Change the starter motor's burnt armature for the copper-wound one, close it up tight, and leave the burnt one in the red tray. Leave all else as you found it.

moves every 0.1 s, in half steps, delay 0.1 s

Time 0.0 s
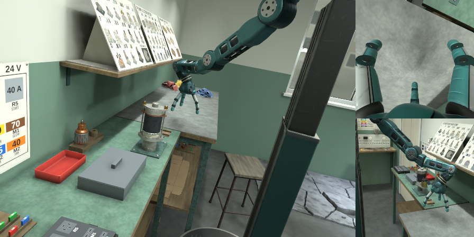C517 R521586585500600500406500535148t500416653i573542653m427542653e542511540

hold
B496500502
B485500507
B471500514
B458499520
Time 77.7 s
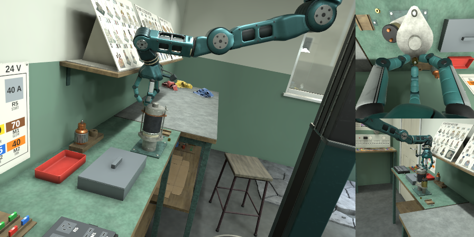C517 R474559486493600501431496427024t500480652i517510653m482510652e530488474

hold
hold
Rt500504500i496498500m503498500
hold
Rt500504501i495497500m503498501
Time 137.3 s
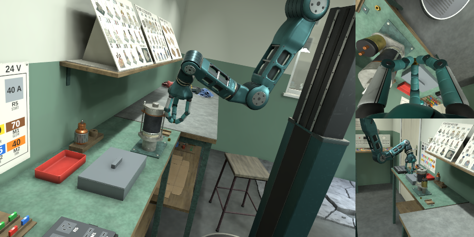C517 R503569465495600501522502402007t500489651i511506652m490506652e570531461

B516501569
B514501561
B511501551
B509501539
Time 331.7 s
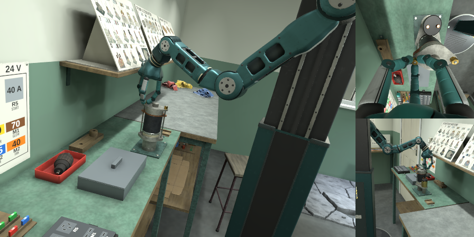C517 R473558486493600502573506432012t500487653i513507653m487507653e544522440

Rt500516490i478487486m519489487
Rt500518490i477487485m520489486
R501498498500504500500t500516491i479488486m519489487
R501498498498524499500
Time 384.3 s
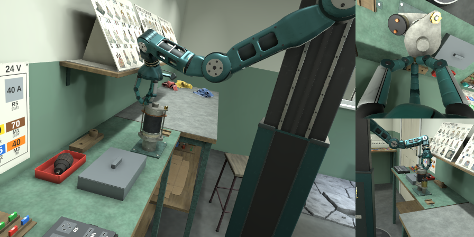C517 R473559485493600502455498411006t500488651i510506652m490506652e529507441

R501498498495584502500
R500498500495576502500
R500498500496546500500
R501498498498516499500
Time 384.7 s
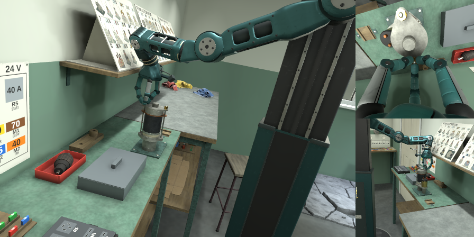C517 R473559485493600502418495444007t500488651i510506652m490506652e522494446

hold
hold
Rt500515492i481489487m520488486
Rt500504498i494497497m506496497
Rt500499500i501500500m499500500
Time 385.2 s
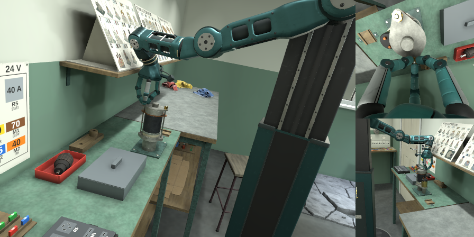C517 R473559485493600501417495445008t500487652i510506652m489506653e521493446

Rt500499500i501501500
Rt500499500i501501500m499501500
Rt500498499i502501499m499501499
Rt500495500i505503500m494503500
Rt500494500m494504499
Rt500496501m495503500
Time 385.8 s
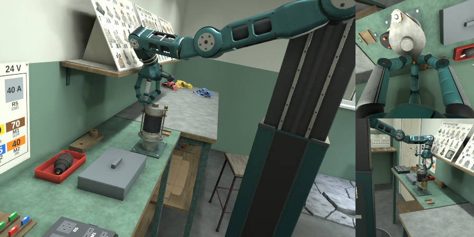C517 R473559485493600501417495445017t500482652i514508652m485508652e521493446

Ri502501501m498501500
R502500501500496500500
R499500502502474501500
R500500500504452500500
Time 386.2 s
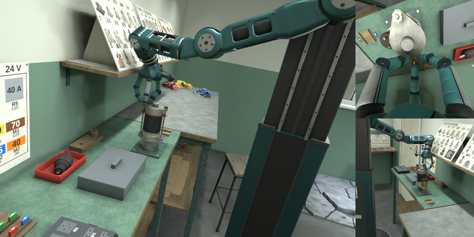C517 R473559485493600501419495442024t500480652i517510653m482510652e522494446

R501500498505430498500
R501500498505416498500
R500500500506410501500i501500500
R502500501506418501500
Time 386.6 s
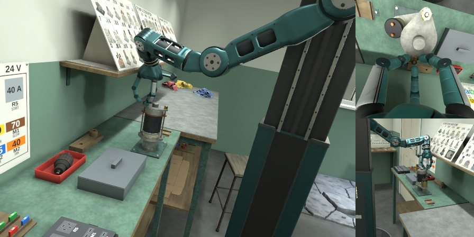C517 R473559485494600501460499408024t500479652i517510653m482510652e528506441

R502500501504450500500
hold
R500502500
R500502500500500500500
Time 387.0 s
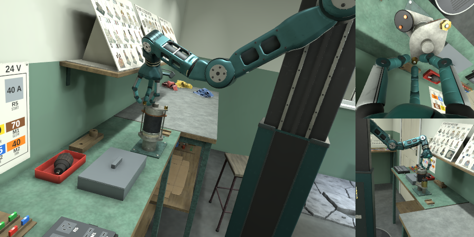C517 R473558485493600502490501401024t500479652i518510653m482510652e534514439

hold
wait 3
Rt500503500i498499500m502499500
Rt500505500i496498500m504498500
Rt500505500
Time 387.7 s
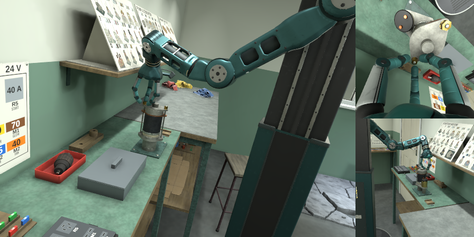C517 R473559485493600502490501401022t500481653i517510652m483510652e534514439

Rt500505500i496497500m504498500
Rt500505500i496497500m504498500
Rt500503500i496497500m504498500
Rt500500499i498499500m504497500
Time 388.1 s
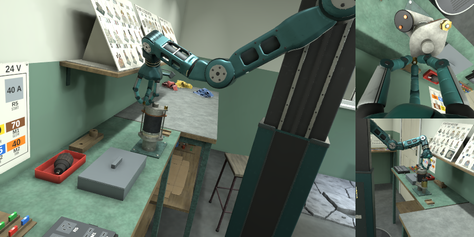C517 R473559485493600502490501401012t500486653i512507653m487507653e534514439

Rt500505497i495497497m505497497
Rt500515493i484491490m515491490
Rt500523488i475485482m524486482
R500500500500504500500t500524486i472484478m527484479
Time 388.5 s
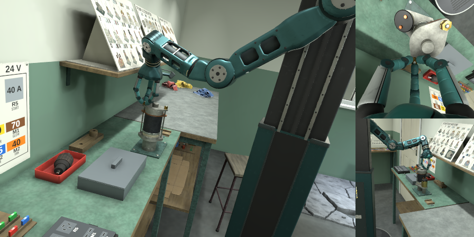C517 R473559485493600502490501401008t500488652i511506652m489506652e534514439

R501500498499524502500
R501498498497548501500i473484479
R499498497496570500500
R498498499494578499500
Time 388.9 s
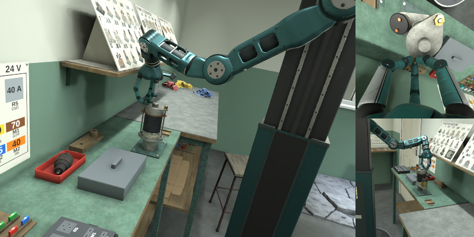C517 R474559485493600502467499406007t500488652i510506652m489506652e532511439

R501498498496554500500
hold
hold
hold
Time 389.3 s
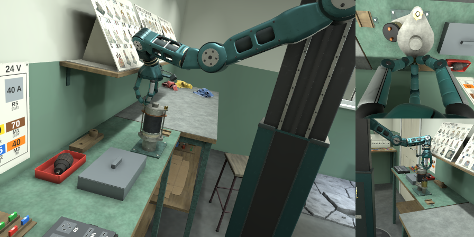C517 R474559485494600502440497420008t500488652i510506652m489506652e526504442

Rt500512494i486491491m515491491
Rt500501500i499500500m501500500
Rt500499500i501500500m499500500
Rt500499500i501501500m499501500
Rt500499499i501501499m499501499
R500500500t500498499i502501499m498501499
Rt500495499i505503500m495503499
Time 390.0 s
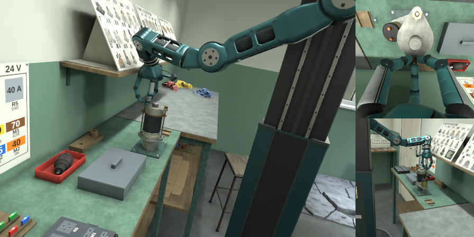C517 R474559485494600502439497420013t500485653i512507652m487508653e526503442

Rt500494499m496502500
Rt500497500
hold
R500498500502488501500
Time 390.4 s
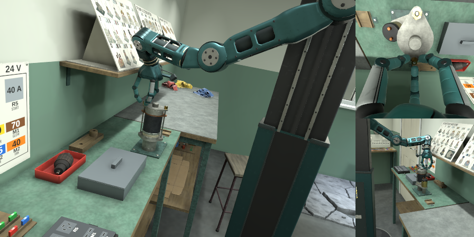C517 R473559485494600501439497421023t500479652i517510652m483510652e526503442

R500496500503466499500
R501494498504438500500
R501494498504410500500
R503494499507394499500
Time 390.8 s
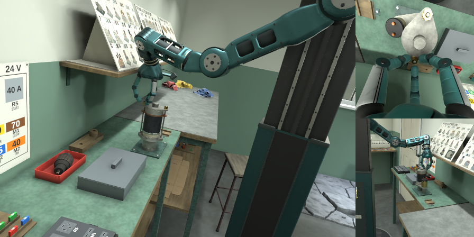C517 R473558485493600502461499408023t500480652i517510652m483510652e530509440

R502496501509388499500
R502504501509386499500
R501510503507388499500
R501510503506414501500
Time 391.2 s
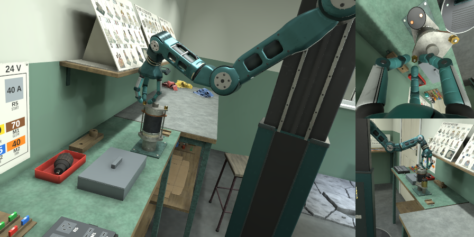C517 R473558485493600502549505413023t500480652i517510652m483510652e542521439

R501506503504456502500
hold
hold
hold
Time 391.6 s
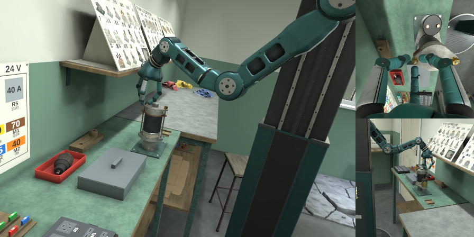C517 R473559485493600502572507431023t500480652i517510652m483510652e544522440

R503496499t500498500i502501500m498501500
R504488500
R512474498498502499500
R520462498498506499500
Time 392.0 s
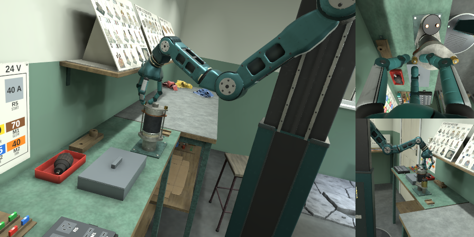C517 R474558485493600502572507431026t500478652i518510652m482511652e544522440

R541462496499512497500
R562470492501518494500
R575488488499524493500
R576506485497524492500
